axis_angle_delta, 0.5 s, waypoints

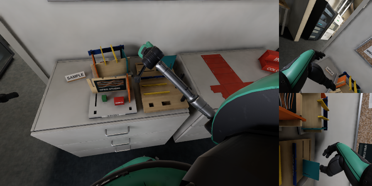R 539 -334 904, 24 -70 -67, 96 29 4, 33, tips 15 23 124, 24 71 126, 6 70 125, -10 40 66, -21 39 60. L 460 220 1026, 65 -70 -31, -71 -70 10, 96, tips 15 12 123, 21 -106 124, 4 -106 125, -13 -107 122, -28 -104 102. Base. Head -26 50. Camera 108 -34 1318, 51 -29 -81, -44 -90 4

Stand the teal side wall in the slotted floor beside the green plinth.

right position: 4.5 -10.2 -1.6; rotation: -0.08 -0.03 -1.00 28.2; gripper: 3.3; thumb: 0.0 0.0 0.0; index: 0.0 0.0 0.0; middle: 0.0 0.1 0.0; ring: 0.0 0.0 0.1; little: 0.0 -0.1 -0.1
left position: 0.0 0.0 0.0
base: 0.0 0.0 0.0
